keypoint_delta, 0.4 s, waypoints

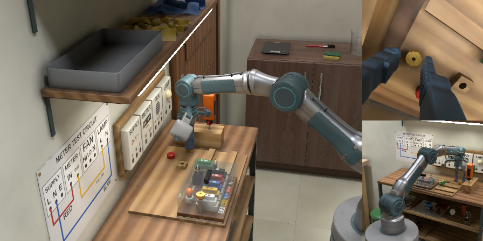R 0 935 1614, 0 100 0, -3 0 -100, 35. Base. Camera 984, -2 45 89, 100 4 0

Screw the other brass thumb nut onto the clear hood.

R499525501502501502503501502 B500500500
